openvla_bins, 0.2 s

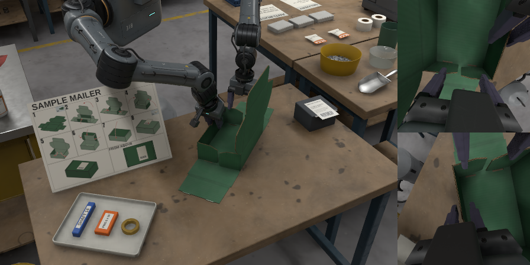R 61 -36 1575, 21 48 85, 89 26 -36, 29. L 162 -92 1608, -2 83 56, -89 -27 36, 80. Base. Camera 1002, -2 -79 -61

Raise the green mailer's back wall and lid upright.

128 128 128 128 128 128 80 128 128 128 128 128 128 216 128 128 128
